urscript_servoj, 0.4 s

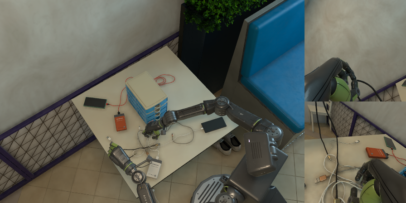R joints 79 9 -90 62 74 -43 39, 610 85 36, -12 29 -95, 92 39 0, 7, tips 18 31 106, 18 63 108, 6 43 75, -10 41 66, -21 39 59. L joints 73 66 -68 99 6 -25 76, 658 330 286, 81 -9 -58, -57 8 -82, 0, tips 18 -45 106, 18 -59 108, 7 -45 63, -10 -43 56, -22 -42 51. Torso joints 307. Base. Camera 83 658 1812, 33 -38 -86, -78 -63 -2
servoj([1.3737, 0.1569, -1.5621, 1.0750, 1.2890, -0.7483, 0.6864]) # right
rq_move(235) # right
set_thumb([0.018, 0.031, 0.106]) # right
set_index([0.018, 0.063, 0.108]) # right
set_middle([0.006, 0.043, 0.075]) # right
set_ring([-0.010, 0.041, 0.066]) # right
set_little([-0.021, 0.039, 0.059]) # right
servoj([1.2775, 1.1573, -1.1899, 1.7326, 0.1035, -0.4409, 1.3205]) # left
rq_move(255) # left
set_thumb([0.018, -0.045, 0.106]) # left
set_index([0.018, -0.059, 0.108]) # left
set_middle([0.007, -0.045, 0.063]) # left
set_ring([-0.010, -0.043, 0.056]) # left
set_little([-0.022, -0.042, 0.051]) # left
set_torso([0.307])
set_base([0.000, 0.000, 0.0000])

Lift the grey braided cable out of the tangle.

servoj([1.3669, 0.1534, -1.5647, 1.0713, 1.2795, -0.7409, 0.6912]) # right
rq_move(234) # right
servoj([1.2737, 1.1576, -1.1877, 1.7340, 0.0993, -0.4408, 1.3237]) # left
set_thumb([0.019, -0.055, 0.100]) # left
set_index([0.020, -0.049, 0.103]) # left
set_little([-0.021, -0.042, 0.051]) # left
set_base([0.000, 0.000, 0.0001])
